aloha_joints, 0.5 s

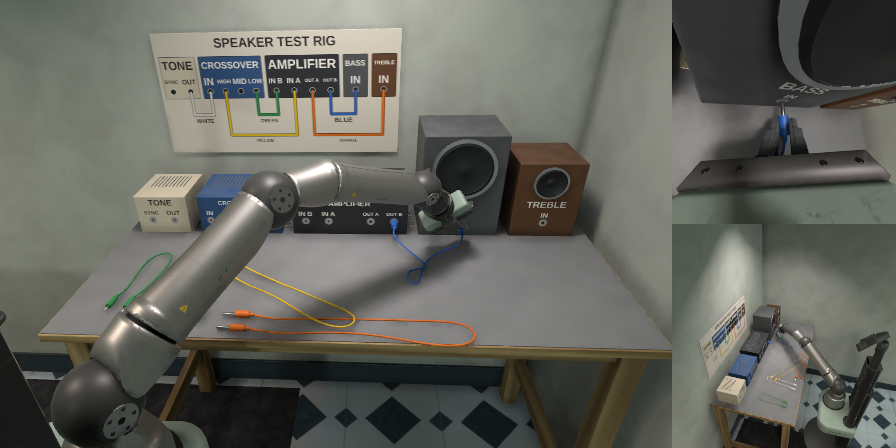R joints 35 58 -25 55 38 28 -75, 622 -610 847, 48 -51 -71, -2 -82 57, 14. Torso joints 362. Base. Camera -379 -356 1431, 87 5 -49, 4 -100 -3
[0.614, 1.010, -0.444, 0.952, 0.662, 0.496, -1.315, 0.12, 0.362, 0.000, 0.000, 0.000]

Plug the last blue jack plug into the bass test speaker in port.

[0.602, 1.095, -0.491, 0.793, 0.637, 0.567, -1.214, 0.00, 0.362, 0.000, 0.000, 0.000]
